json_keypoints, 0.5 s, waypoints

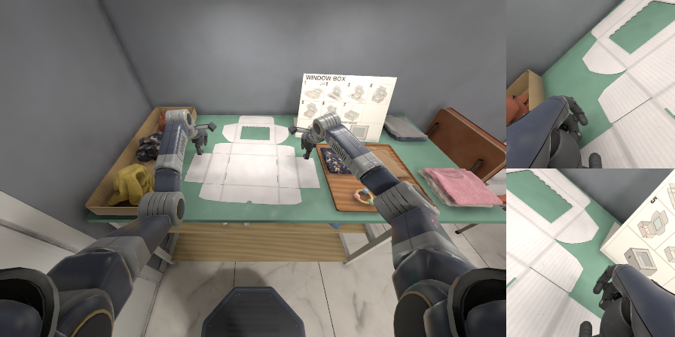R 683 -229 37, -10 1 -99, 99 -6 -10, 27, tips 16 17 106, 16 76 108, 6 44 75, -10 40 66, -22 39 60. L 709 229 37, -10 0 -99, -99 6 10, 28, tips 16 -17 107, 16 -76 107, 6 -44 74, -10 -40 66, -21 -39 59. Base. Head 0 49. Camera 113 0 585, 66 0 -75, 0 -100 0
{"right": {"points": [695.1, -230.1, 156.8, 659.2, -228.0, 39.9, 706.3, -230.8, 35.0], "thumb": [16.3, 17.5, 106.5], "index": [16.3, 76.1, 107.9], "middle": [6.1, 43.8, 74.6], "ring": [-9.7, 39.9, 66.3], "little": [-21.6, 39.0, 59.7]}, "left": {"points": [721.5, 228.5, 156.5, 685.4, 230.4, 39.6, 732.5, 227.7, 34.6], "thumb": [15.9, -17.4, 106.6], "index": [16.2, -76.2, 107.3], "middle": [6.2, -43.5, 74.0], "ring": [-9.6, -40.2, 66.4], "little": [-21.5, -38.9, 59.4]}, "base": [0.0, 0.0, 0.000], "head": [0.001, 0.849]}

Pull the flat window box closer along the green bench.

{"right": {"points": [691.8, -231.0, 122.1, 655.7, -228.9, 5.2, 702.9, -231.7, 0.2], "thumb": [16.2, 17.3, 106.4], "index": [16.3, 76.2, 108.0], "middle": [6.1, 43.9, 74.6], "little": [-20.6, 38.7, 59.4]}, "left": {"points": [718.5, 226.6, 121.9, 682.2, 228.5, 5.1, 729.6, 225.8, 0.0], "thumb": [15.9, -16.9, 106.4], "index": [16.2, -76.4, 107.4], "middle": [6.2, -43.5, 73.9], "ring": [-9.6, -40.2, 66.6], "little": [-21.3, -38.9, 59.0]}}
